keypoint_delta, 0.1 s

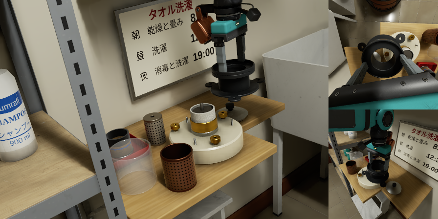R 143 294 924, 0 100 0, -64 0 -77, 91. Camera 518, -6 40 91, 99 16 0

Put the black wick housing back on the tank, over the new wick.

R442490473521501496480501503
